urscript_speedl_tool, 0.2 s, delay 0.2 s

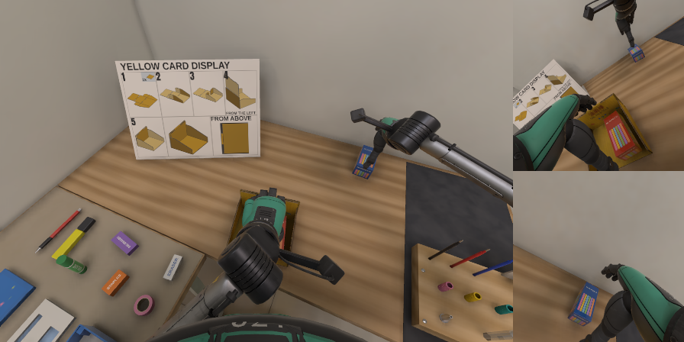R 327 452 453, 0 98 20, 48 -18 86, 96, tips 15 -23 117, 21 117 118, 5 117 119, -13 117 115, -28 114 95. L 34 458 214, 3 98 18, -20 18 -96, 96, tips 15 15 122, 21 -112 121, 4 -110 123, -12 -111 119, -28 -103 103. Base. Head 0 49. Camera 575, 0 78 63, 100 0 0

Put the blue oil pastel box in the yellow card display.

speedl(in_tool([0.001, 0.032, 0.015, 0.00, 0.00, 0.00]), a=5) # right
rq_move(0) # right
set_thumb([0.000, 0.000, 0.000]) # right
set_index([0.000, 0.000, 0.000]) # right
set_middle([0.000, 0.000, 0.000]) # right
set_ring([0.000, 0.000, 0.000]) # right
set_little([0.000, 0.000, 0.000]) # right
speedl(in_tool([-0.263, -0.090, -0.070, -0.19, 0.01, 0.28]), a=5) # left
rq_move(0) # left
set_thumb([0.001, -0.012, 0.002]) # left
set_index([-0.003, 0.004, 0.004]) # left
set_middle([0.000, 0.000, 0.000]) # left
set_ring([0.000, 0.011, 0.000]) # left
set_little([-0.003, 0.008, 0.006]) # left
set_base([0.000, 0.000, 0.00])
set_head([0.00, 0.00])
